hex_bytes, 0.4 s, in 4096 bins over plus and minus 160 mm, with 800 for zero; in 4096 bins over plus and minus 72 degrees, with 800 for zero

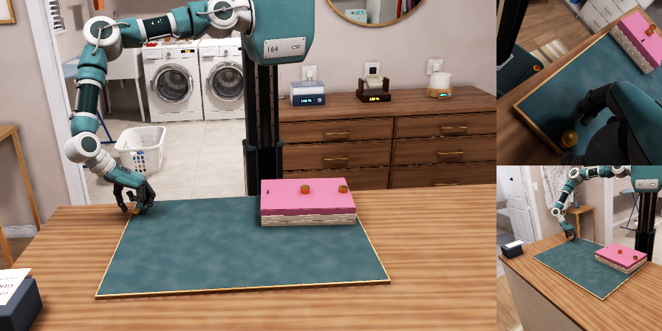R -343 573 1093, 0 100 1, 97 0 26, 41, tips 15 19 124, 24 75 126, 7 75 125, -10 41 66, -21 39 60. Base. Camera 1495, -2 39 92, 100 4 0

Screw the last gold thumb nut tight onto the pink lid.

7F9802893800800800B2B8028388018007958017FF7A7800800800800800800800800800800
